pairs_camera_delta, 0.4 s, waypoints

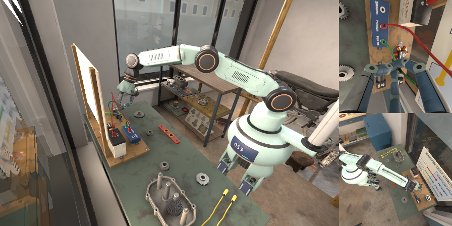R -261 -28 851, -36 90 24, -90 -27 -35, 2, tips 0 -4 142, 11 1 145, -12 3 145. Base. Camera 613, 9 -83 -55

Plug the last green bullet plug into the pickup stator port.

position x=-67 y=+41 z=-13 rotation rx=+7.5 ry=-15.7 rz=+8.2 grip=-2 thumb thumb_x=+0 thumb_y=+5 thumb_z=-3 index index_x=-17 index_y=-4 index_z=-10 middle middle_x=+17 middle_y=-6 middle_z=-10 | base forward=+1 left=+0 turn_left=+0.0
